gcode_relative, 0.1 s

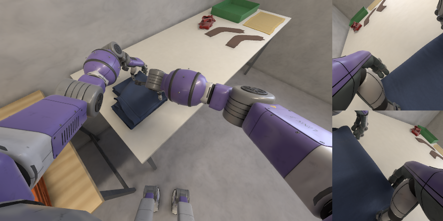R 545 62 64, 0 0 -100, 98 -22 0, 56, tips 15 12 125, 21 83 125, 4 83 125, -13 78 122. L 672 217 67, 5 5 -100, -76 65 -1, 70, tips 15 -4 124, 21 -89 125, 4 -90 125, -12 -90 122. Base. Head 5 58. Camera 125 6 565, 53 5 -85, 9 -100 0

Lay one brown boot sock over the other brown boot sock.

T1 G91 G1 X0.5 Y-0.9 Z8.9 A0.0 B0.0 C1.0 S55.8
T2 G91 G1 X0.6 Y-1.1 Z8.6 A0.0 B0.0 C1.0 S70.4
